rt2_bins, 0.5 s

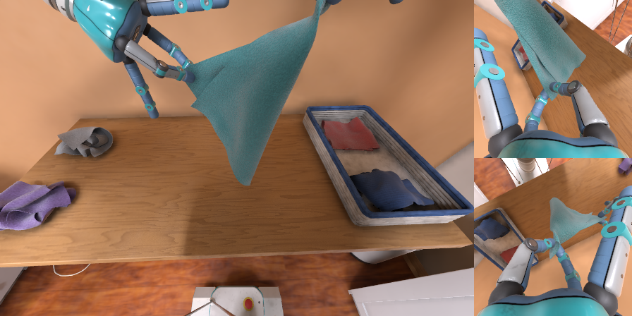R 371 -86 344, 0 23 -97, 91 40 9, 0, tips 0 -5 121, 98 0 106, 0 9 122, -97 0 107. L 412 71 249, 0 -76 -66, -100 0 1, 0, tips 0 2 120, 98 0 107, 0 -12 124, -99 0 106. Base. Head 0 48. Camera 155 0 354, 67 0 -74, 0 -100 0

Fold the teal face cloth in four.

0 122 119 114 136 140 79 255 128 128 128 128 128 128 128 128 128 128 128 128 114 137 139 163 128 128 255 128 128 128 128 128 128 128 128 128 128 128 128 128 128 128 128 128
